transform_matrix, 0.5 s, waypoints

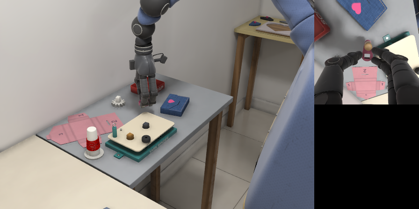R 632 -31 75, 0 0 -100, -83 56 0, 24, tips 0 -23 176, 15 23 178, -15 24 178. Camera -22 822 653, 50 -71 -49, -82 -58 1
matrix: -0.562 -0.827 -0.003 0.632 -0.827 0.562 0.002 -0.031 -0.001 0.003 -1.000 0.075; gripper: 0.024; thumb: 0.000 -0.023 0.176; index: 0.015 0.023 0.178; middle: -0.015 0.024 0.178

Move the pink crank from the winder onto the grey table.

matrix: -0.812 -0.584 0.000 0.672 -0.584 0.812 -0.004 -0.079 0.002 -0.003 -1.000 0.037; gripper: 0.009; thumb: 0.000 -0.011 0.172; index: 0.015 0.013 0.175; middle: -0.015 0.015 0.175
